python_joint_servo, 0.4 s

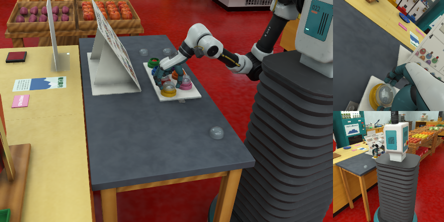R joints 2 14 124 0 -89 24, 421 -308 867, 0 0 -100, 94 -33 0, 50, tips 15 12 124, 24 77 126, 5 78 126, -10 43 56, -22 42 51. Torso joints 341. Base. Camera 941 661 1463, -39 -74 -55, -90 44 5
arm.servo_j([0.031, 0.244, 2.166, -0.001, -1.552, 0.419])
arm.gripper.move(0.050)
arm.move_thumb(0.015, 0.012, 0.124)
arm.move_index(0.024, 0.077, 0.126)
arm.move_middle(0.005, 0.078, 0.126)
arm.move_ring(-0.010, 0.043, 0.056)
arm.move_little(-0.022, 0.042, 0.051)
torso.move(0.341)
base.move(0.000, 0.000, 0.000)

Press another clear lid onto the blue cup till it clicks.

arm.servo_j([0.041, 0.268, 2.190, 0.036, -1.579, 0.411])
arm.gripper.move(0.057)
arm.move_thumb(0.015, 0.010, 0.124)
arm.move_index(0.024, 0.083, 0.126)
arm.move_middle(0.006, 0.082, 0.126)
arm.move_ring(-0.010, 0.041, 0.063)
arm.move_little(-0.021, 0.039, 0.056)
